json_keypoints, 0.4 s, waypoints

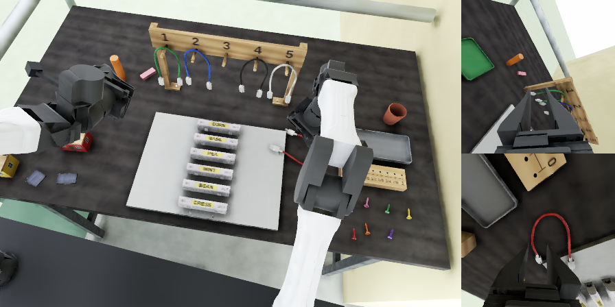R 571 -332 30, 13 10 -99, -83 56 -5, 35. L 518 216 212, 88 7 -47, 46 -36 81, 30. Camera 99 -177 781, 45 8 -89, 23 -97 3
{"right": {"points": [556.2, -344.3, 148.8, 594.1, -347.5, 31.7, 548.7, -317.0, 29.0]}, "left": {"points": [411.8, 208.0, 268.3, 529.1, 207.2, 232.6, 506.3, 225.1, 192.1]}}

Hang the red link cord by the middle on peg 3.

{"right": {"points": [537.9, -371.0, 127.0, 566.9, -379.5, 8.7, 544.7, -339.6, 9.2]}, "left": {"points": [411.8, 208.2, 268.2, 529.0, 207.2, 232.6, 506.4, 225.2, 192.1]}}
